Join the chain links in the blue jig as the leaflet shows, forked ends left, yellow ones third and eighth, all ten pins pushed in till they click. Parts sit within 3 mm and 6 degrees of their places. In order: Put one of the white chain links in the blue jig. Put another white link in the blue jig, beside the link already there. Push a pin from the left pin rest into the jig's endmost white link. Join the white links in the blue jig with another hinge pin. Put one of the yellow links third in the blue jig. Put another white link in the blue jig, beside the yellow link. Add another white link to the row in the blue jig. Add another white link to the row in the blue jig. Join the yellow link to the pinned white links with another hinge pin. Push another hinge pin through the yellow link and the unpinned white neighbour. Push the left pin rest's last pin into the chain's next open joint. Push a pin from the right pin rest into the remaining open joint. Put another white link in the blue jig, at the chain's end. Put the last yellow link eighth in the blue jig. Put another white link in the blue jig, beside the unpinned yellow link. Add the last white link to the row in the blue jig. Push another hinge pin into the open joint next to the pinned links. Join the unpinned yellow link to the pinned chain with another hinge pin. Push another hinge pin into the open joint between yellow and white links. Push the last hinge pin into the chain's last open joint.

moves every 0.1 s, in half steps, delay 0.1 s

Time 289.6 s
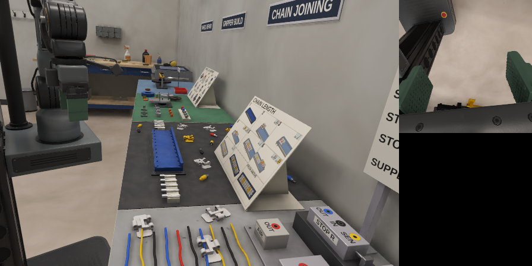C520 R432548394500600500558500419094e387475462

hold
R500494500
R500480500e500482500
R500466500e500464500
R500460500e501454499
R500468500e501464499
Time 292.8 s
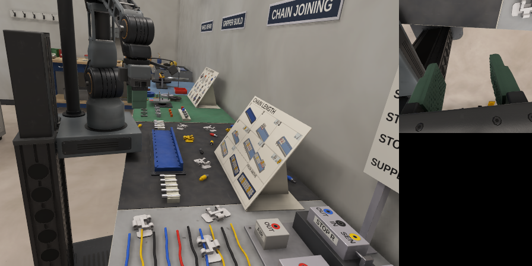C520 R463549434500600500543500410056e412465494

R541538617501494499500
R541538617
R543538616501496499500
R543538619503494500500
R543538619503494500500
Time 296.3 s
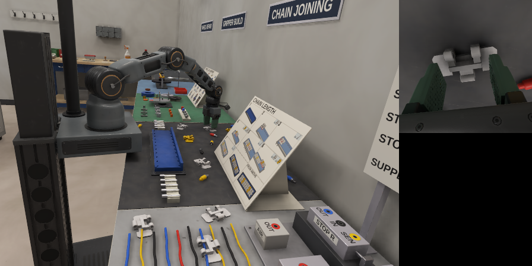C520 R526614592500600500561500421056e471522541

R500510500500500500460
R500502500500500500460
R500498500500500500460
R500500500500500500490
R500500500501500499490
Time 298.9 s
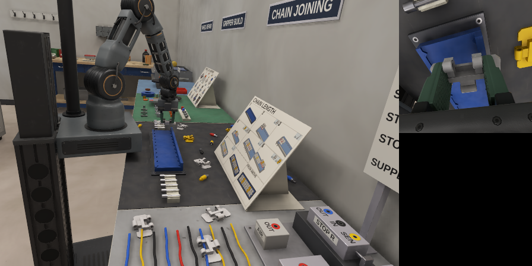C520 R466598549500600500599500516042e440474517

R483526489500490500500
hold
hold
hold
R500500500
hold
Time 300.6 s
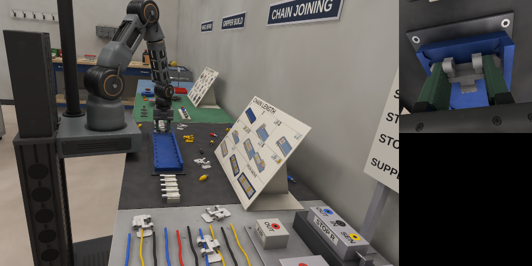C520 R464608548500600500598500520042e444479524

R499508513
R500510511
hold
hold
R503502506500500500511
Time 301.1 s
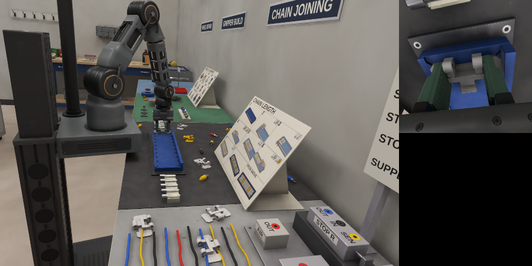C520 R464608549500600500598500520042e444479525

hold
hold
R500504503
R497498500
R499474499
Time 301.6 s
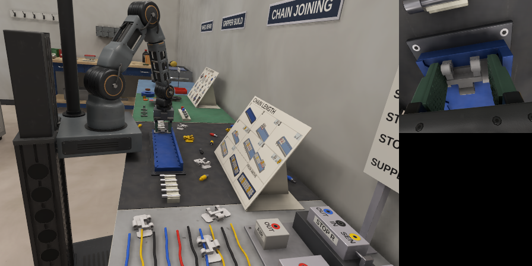C520 R464609550500600500598500520053e445480525

R507452499500506500503
R533450496500530500500
R561464496500554500500
R578480496500566500500
R581488496500570500500
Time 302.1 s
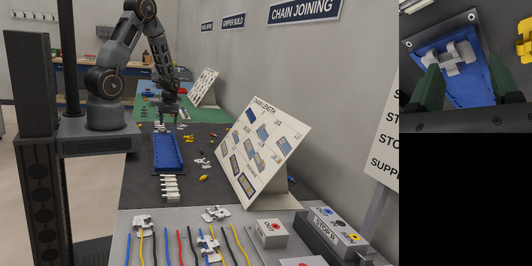C520 R475598549500600500599500486056e444476518

R579490494500570500500
R582490494500572500500
R582492494500572500500
R582494494499570499500
R582494494499570499500
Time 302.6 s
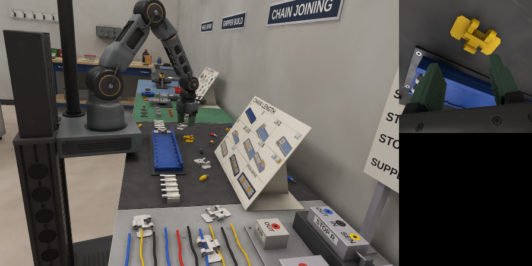C520 R497596547499600500570501428056e454480516

R581494496500570500500
R581496496500572500500
R581500496499572499500
R581502496499572499500
R579502494501570499500
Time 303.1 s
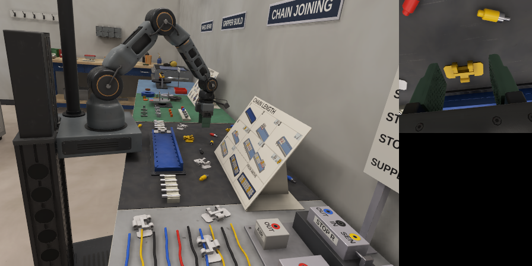C520 R521596546499600500504500400056e465487516

R582502494501570499500
R581504496500570500500
R581508496500570500500
R581510496500572497500
R581510493500572497500
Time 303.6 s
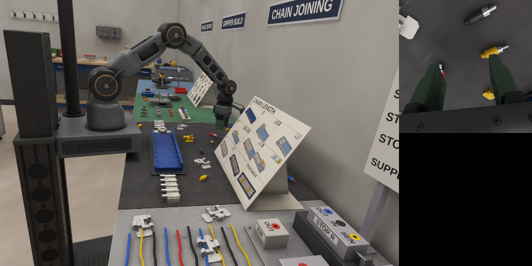C520 R540597544500600500447500415056e476499516

R582508494500572500500
R582510494500572500500
R578514496500568497500
R561524496500554497500
R544530499501538499500
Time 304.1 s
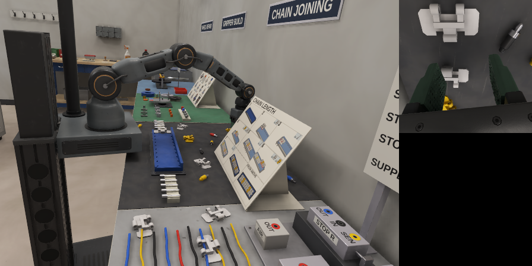C520 R560601543500600500408500461056e487519516

R523522500500520500500
R508508500
hold
hold
R504508487
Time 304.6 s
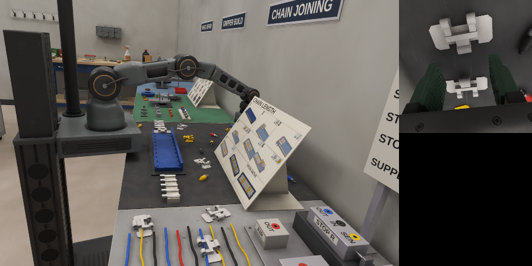C520 R563604542500600500405500470056e488525516

R510518473
R511532466
R511538472
R507540482
R503534492500500500460
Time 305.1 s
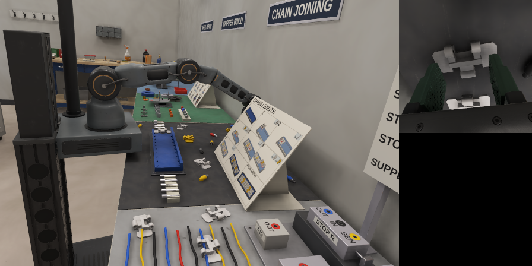C520 R566612536500600500405500470056e491530513

R500520497500500500460
R500508500501500499460
R500502500501500499460
R500500500500500500460
R500500500500500500490
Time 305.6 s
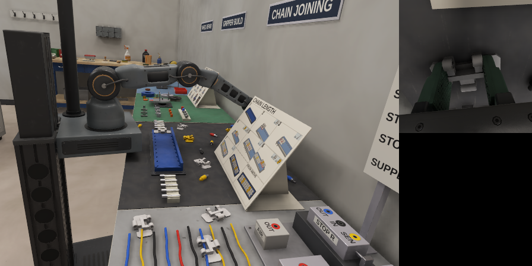C520 R566615535500600500405500470042e491532513

R500500500500500500490
R500500500500500500490
hold
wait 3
R500476500
R497452500
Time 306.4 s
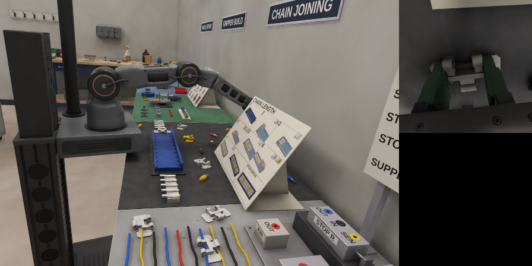C520 R566615535500600500405500470041e491530513

R489426500
R473418501
R446420506
R421432506
R407440500
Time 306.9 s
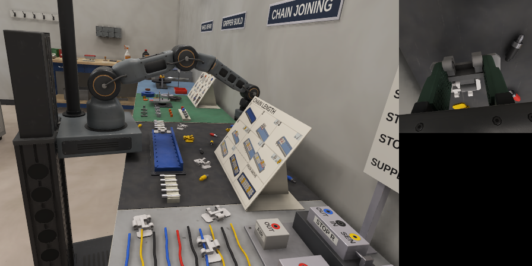C520 R558595536501600500405501470041e482507512

R404442492
R407442477
R409440463
R418444449
R426448444
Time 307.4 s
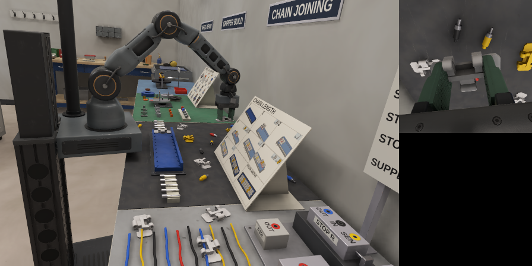C520 R533580531501600501405501470041e463482506

R445458453
R462470465
R482486479
R494496492
hold
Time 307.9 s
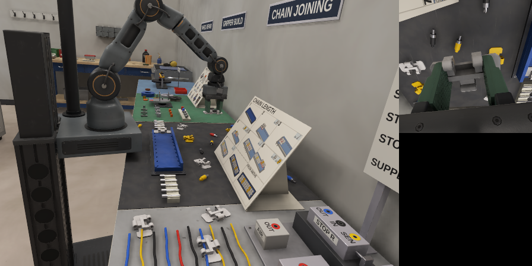C520 R522571522500600500405500470041e454475501

hold
hold
B499500501
B492500505
B478500512
B463499522
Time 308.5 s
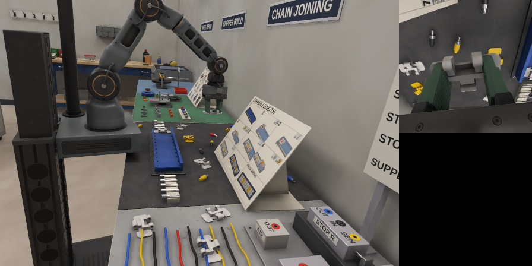C520 R519572521499600500405500469041e450475499

B452498532
R496498501 B445498536
B442498534
R499498499 B446498532
B454498528
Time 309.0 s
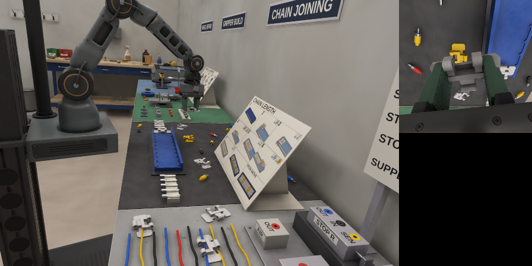C520 R490571521500600500408500460041e423475492

B466498520
B482499509
R506502500
hold
hold
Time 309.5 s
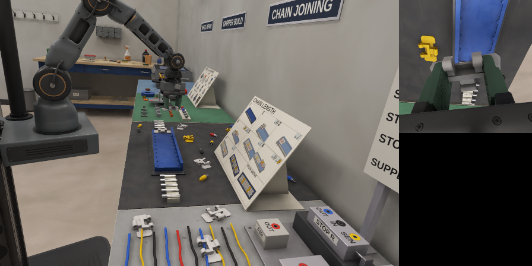C520 R478571521500600500411500455041e414475489

hold
hold
hold
hold
R500500500500496500500
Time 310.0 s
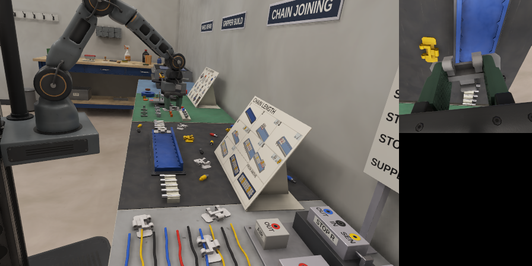C520 R478571520500600500410500455041e414475489

R497506503500480500500
R494512508500460500500
R492518511500444500500
R490520513500436500500
R489520514500432500500
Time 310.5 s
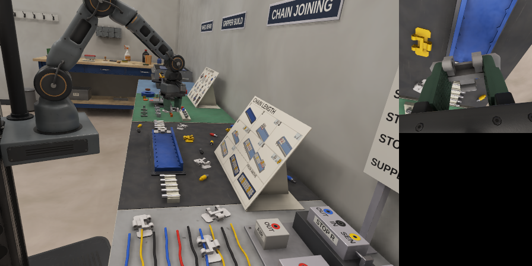C520 R477574522500600500429500429041e415476490

R489520514500430500500
R490522513500430500500
R490520513500432500500
R490520513500432500500
R489520511500430500500
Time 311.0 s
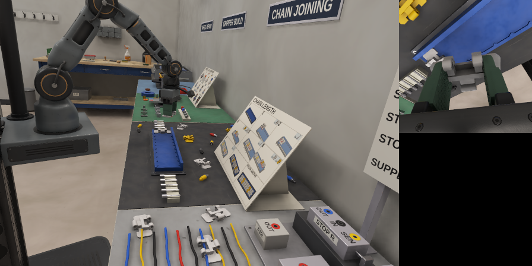C520 R474580526500600500486500401041e416477493

R489522511500430500500
R489520514500430500500
R489520514500432500500
R490520513500432500500
R490520513500432500500
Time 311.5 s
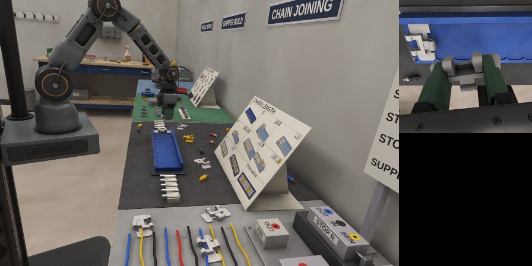C520 R471586529500600500553500415041e417479496

R490520513500430500500
R490520513500430500500
R490522513500432500500
R489522514500430500500
R489520514500432500500
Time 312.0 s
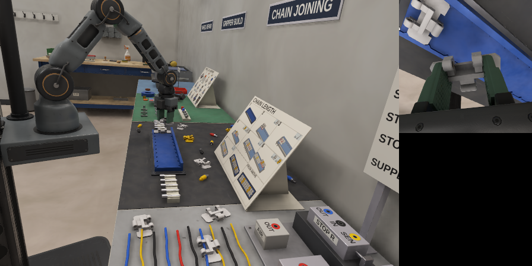C520 R469591533500600500591500459041e419482499

R490522513500430500500
R492526511500432500500
R493534510500446500500
R493538507500464500500
R497526503501482499500
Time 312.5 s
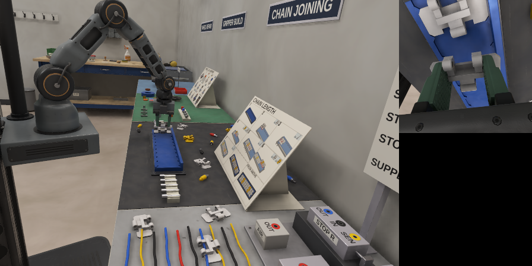C520 R466600536500600500599500517041e421485503

hold
R500500500500500500500
hold
hold
R500506500500498500500
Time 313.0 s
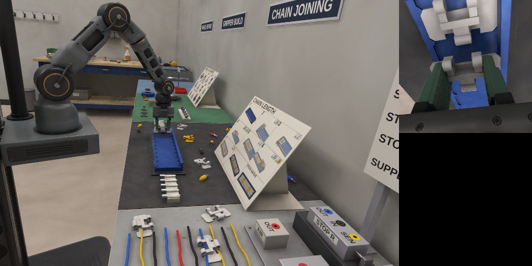C520 R466601536500600500598500519041e422486504

R501512499
R501520499
R501522499
R504516501
R507510504
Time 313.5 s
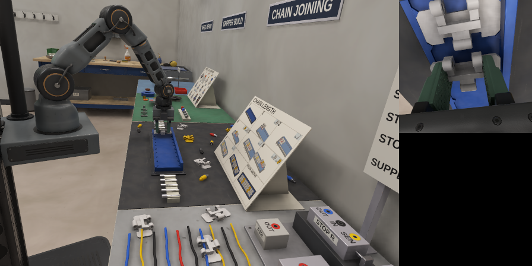C520 R466605536500600500598500520041e424488505

R503510508
R499510513
R499508516
R499506513
R500506511
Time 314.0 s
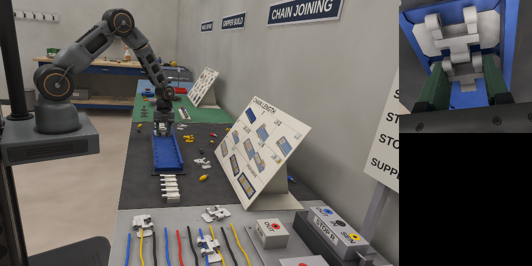C520 R466608538500600500598500520041e425490507

R500508511503500500500
R501508510
hold
hold
R503502506501500499511
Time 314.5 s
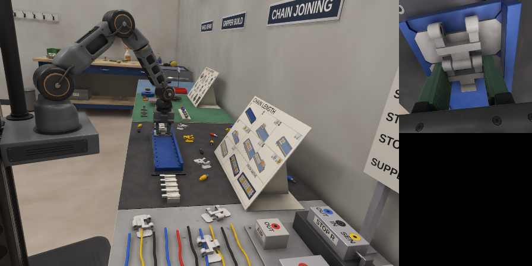C520 R466608539499600500598501520041e425491508

hold
hold
hold
hold
hold
R500488500
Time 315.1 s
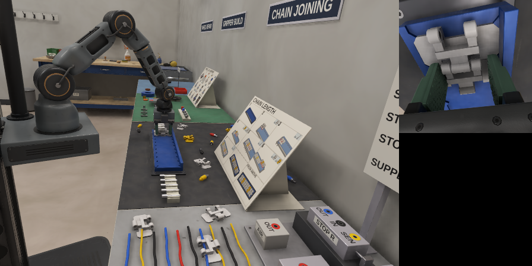C520 R466609540500600501598500520052e425491508

R500464500
R493452507500514500468
R482458521500538500500
R473472533499558501500
R469486537500564500500
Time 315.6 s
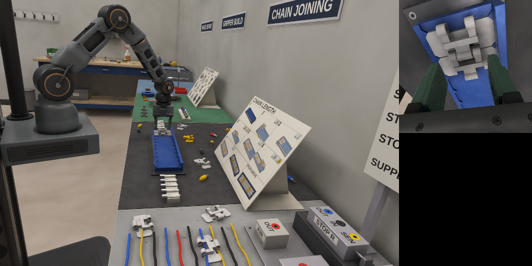C520 R464600543500600501600500502052e420486507

R469494537500566500500
R470496535501566501500
R470496538501568501500
R470498538500566500500
R469500537500568500500
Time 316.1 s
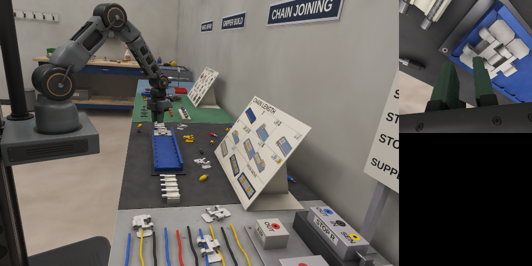C520 R456598553500600500582500443020e415486512

R470502535501566501500
R470504535501566501500
R470508535500566500500
R475518531500558500500
R482532524500542500500
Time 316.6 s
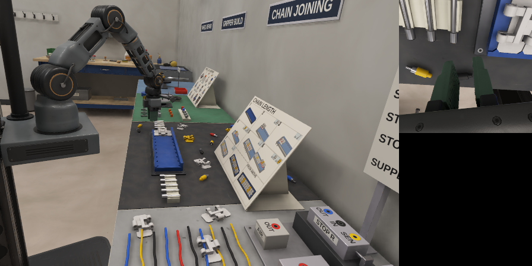C520 R448600563500600500535500406020e412488517

R490532513500524500500
R496518504
hold
R500498500501500501500
hold
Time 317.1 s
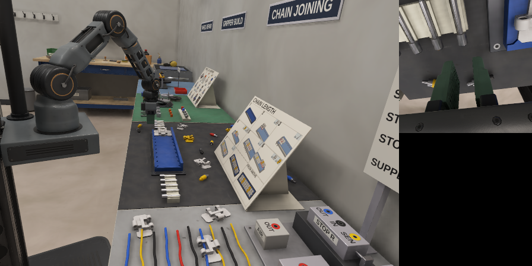C520 R446604566500600500520500402020e413491520

R500500500
R506508500
R518522501
R524532504
R517538503
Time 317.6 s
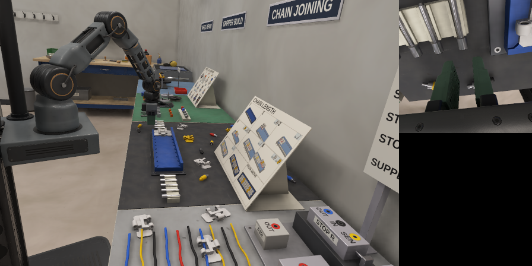C520 R449608566500600500520500402020e415494521

R507530501500500500479
R503516500
hold
hold
hold
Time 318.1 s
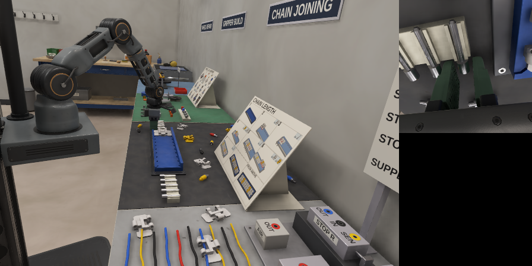C520 R450613566500600500520500402012e417497523

hold
hold
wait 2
R492474494
R480452483
R460458449
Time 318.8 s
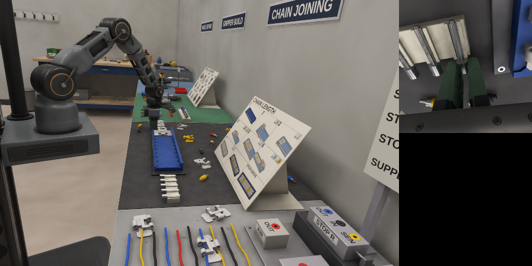C520 R449609566500600500520500402010e415493520

R446482421
R462504419
R486518438
R501516467
hold
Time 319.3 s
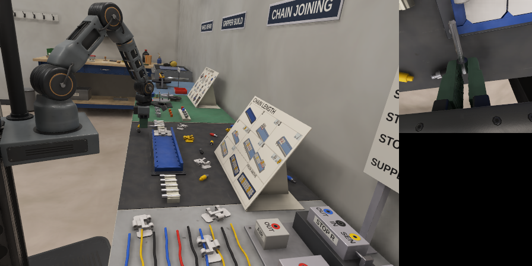C520 R441607549500600500520500402010e412485513

hold
R500500500
hold
R506504500
R510506501500500497500
R510504501
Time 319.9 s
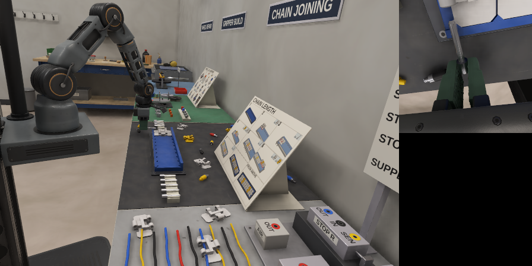C520 R441608548500600500520500402010e413486514

R508500503
R513500501
R517500503
R511500503
hold
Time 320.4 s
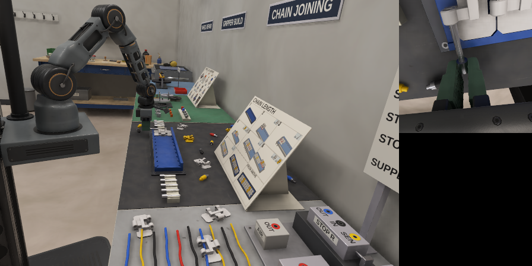C520 R445608549501600500520500402010e414487514

hold
hold
R511500503
R524498504
R533498507500500503500
